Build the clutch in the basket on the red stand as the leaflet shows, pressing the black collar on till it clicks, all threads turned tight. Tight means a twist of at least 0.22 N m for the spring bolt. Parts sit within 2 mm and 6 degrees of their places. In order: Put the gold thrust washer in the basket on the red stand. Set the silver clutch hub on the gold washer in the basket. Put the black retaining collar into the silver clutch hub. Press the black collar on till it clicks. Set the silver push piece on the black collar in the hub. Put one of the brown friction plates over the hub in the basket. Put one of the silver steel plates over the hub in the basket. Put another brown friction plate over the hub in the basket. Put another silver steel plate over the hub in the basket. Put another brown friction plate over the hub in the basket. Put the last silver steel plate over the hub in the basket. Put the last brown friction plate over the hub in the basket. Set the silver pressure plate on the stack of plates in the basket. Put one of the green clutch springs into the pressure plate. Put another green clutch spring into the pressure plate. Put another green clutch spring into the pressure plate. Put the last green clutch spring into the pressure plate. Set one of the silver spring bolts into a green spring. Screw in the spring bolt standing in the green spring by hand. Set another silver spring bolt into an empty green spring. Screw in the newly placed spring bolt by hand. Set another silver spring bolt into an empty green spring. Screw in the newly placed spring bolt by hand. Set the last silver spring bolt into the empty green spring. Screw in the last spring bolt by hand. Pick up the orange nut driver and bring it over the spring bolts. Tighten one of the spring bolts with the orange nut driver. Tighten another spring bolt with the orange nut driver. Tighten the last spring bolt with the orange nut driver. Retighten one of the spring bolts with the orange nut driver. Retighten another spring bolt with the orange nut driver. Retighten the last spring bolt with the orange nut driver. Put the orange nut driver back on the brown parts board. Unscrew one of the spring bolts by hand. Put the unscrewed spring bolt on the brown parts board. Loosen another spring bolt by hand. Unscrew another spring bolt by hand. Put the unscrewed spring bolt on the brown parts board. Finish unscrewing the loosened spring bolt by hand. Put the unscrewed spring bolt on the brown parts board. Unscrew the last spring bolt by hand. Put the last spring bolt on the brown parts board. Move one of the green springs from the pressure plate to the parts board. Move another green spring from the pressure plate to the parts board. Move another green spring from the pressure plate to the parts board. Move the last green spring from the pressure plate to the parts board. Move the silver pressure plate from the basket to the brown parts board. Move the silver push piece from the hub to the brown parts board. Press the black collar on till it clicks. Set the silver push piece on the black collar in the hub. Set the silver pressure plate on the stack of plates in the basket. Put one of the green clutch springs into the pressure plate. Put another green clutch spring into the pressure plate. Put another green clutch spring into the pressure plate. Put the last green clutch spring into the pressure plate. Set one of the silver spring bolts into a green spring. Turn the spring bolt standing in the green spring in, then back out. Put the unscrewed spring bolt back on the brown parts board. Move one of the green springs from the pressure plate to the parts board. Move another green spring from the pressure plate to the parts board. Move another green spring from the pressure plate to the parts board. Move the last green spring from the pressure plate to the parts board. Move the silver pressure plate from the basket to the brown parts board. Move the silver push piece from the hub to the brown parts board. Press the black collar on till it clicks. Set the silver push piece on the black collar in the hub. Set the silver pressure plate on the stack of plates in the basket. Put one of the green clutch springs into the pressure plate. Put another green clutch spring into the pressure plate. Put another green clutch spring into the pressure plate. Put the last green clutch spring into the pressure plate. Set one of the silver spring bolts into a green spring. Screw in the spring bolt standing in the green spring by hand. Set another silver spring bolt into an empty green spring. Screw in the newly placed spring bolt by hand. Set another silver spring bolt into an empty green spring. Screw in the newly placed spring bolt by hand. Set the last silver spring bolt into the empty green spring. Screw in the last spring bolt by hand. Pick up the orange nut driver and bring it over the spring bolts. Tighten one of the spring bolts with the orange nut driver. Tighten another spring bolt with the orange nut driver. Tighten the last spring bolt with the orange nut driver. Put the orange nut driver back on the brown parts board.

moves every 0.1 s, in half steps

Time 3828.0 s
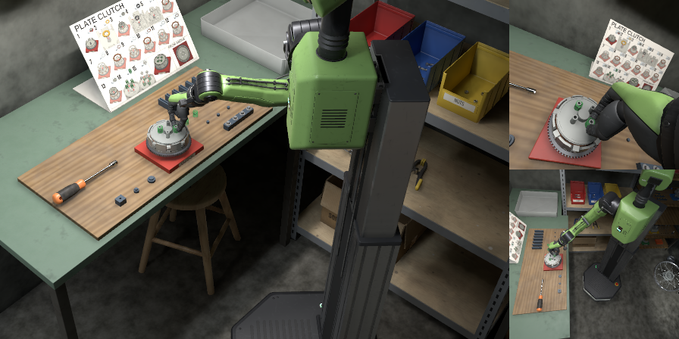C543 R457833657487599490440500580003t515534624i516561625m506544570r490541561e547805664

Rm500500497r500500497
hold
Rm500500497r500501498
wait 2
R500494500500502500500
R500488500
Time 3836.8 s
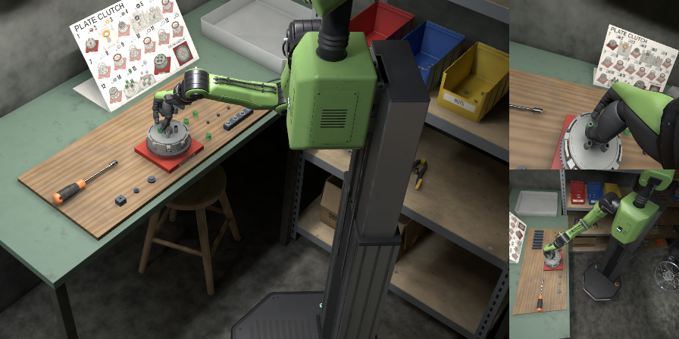C543 R445831656478596485444500583010t515529624i515565626m506544574r490540566e539807660

R500514500498500504500
R500514500498500504500
hold
hold
R500500500
Rt500505500i500494500
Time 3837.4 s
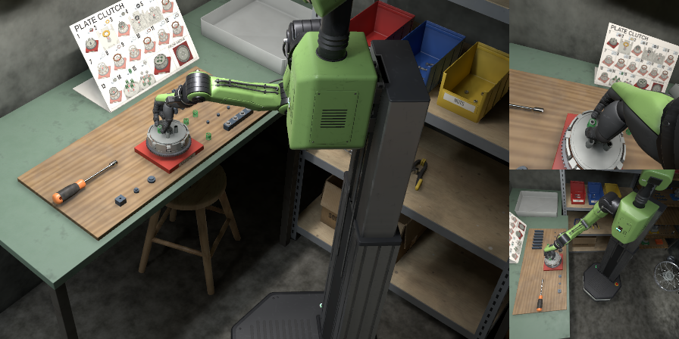C543 R445833656476596484444500583010t515529624i515564626m506544574r490540566e541807660

hold
Rt500505500i501494500
Rt500501499i500497499
Rt500506498i501493498m500500499r500500499
Rt501508497i501492497m500500497r500500497
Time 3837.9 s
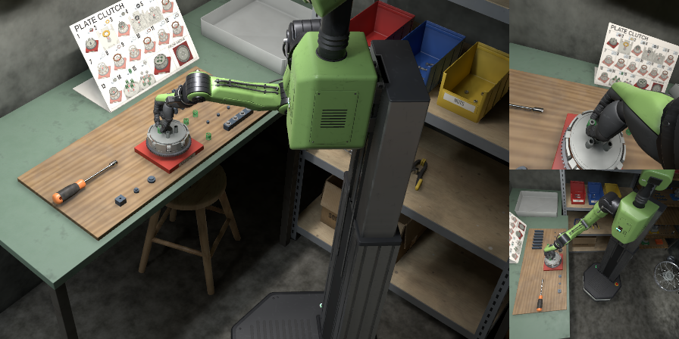C543 R445833656476596484444500583004t515532624i516560626m506544574r490540565e541807661

Rt501508498
Rm500500497r500500497
Rm500500497r500500497
Rm500500497
Rm500500497r500500497
hold
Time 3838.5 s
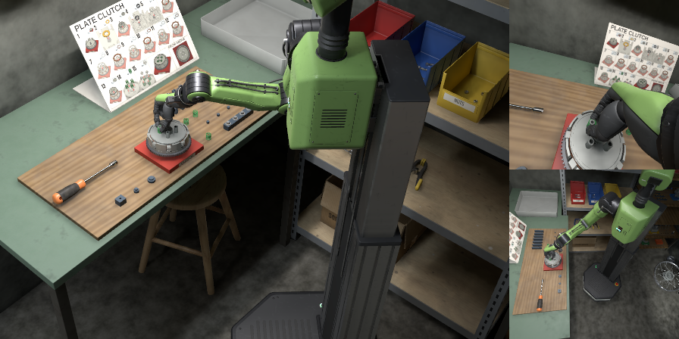C543 R445833656476596484444500583004t515533624i516559625m506544568r490540560e541807661

Rm500500497r500501498
hold
Rm500500497r500501499
R500496500
R500490500500502500500
R500486500500504500500
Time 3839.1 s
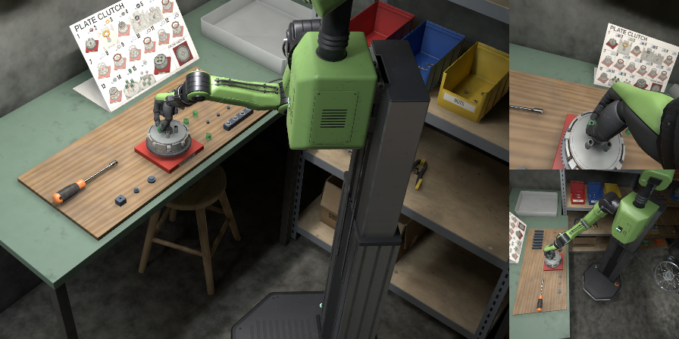C543 R445832656476596484445500583004t515533624i516559625m506545565r490542558e541807661

R500484498
R500484498500502500500
R500484500500504500500
R500484500
R500484500500504500500
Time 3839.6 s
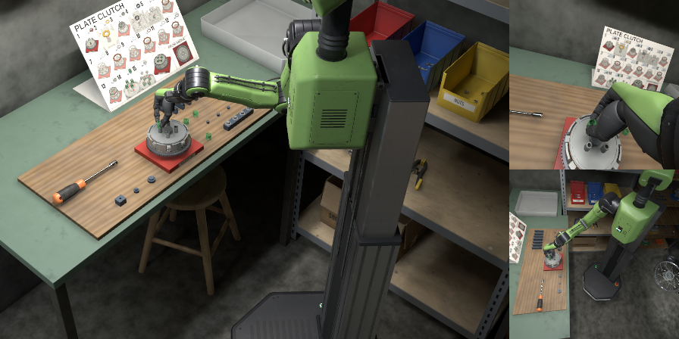C543 R445828656475596484447500585004t515533624i516559625m506545565r490542558e539806661

R500488498
hold
hold
R500500500
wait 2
R510496505502502500500t501509498i501492498m500500499r500501499
R523492515504504502500t502509498
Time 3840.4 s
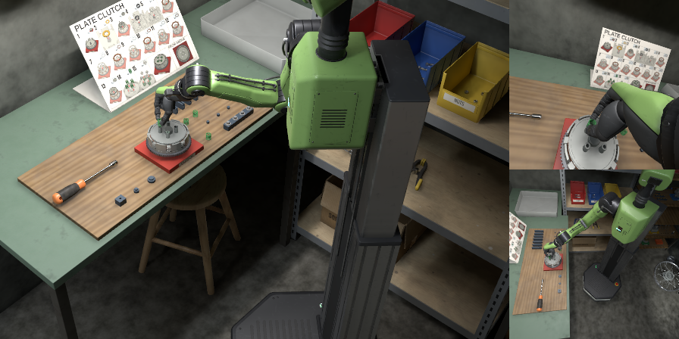C543 R446826657475596485448499586004t515533624i516560626m506545564r490542557e539806662

R544490532508506502500r500501499
R559494545510510501500m500500499r500501499
R563512561510514501500
R560536567506516502500
R556560563500516500500
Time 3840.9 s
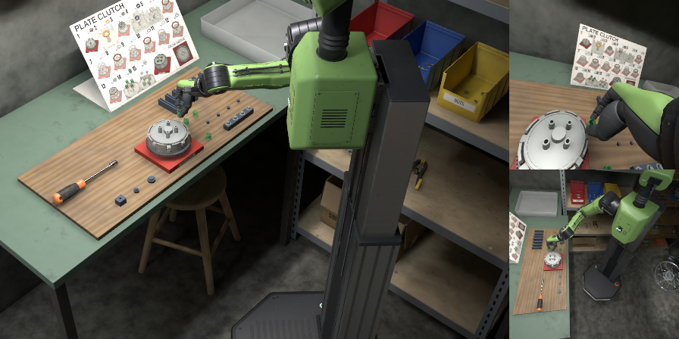C543 R460830671472596495458493590004t516533624i516560626m506545563r490543556e552795677

R551574551496514498500
R544578540492512498500
R540574532490510499500
R529556522492506498500
R519536513496504500500
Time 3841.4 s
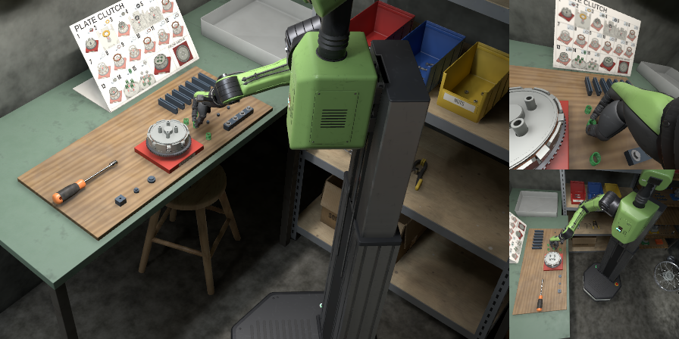C543 R470847680473596491466499594004t516533624i516560626m506545563r490543556e562788682

R508518506498502500500
hold
hold
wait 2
R500502500500498500500
R500506500500494500500
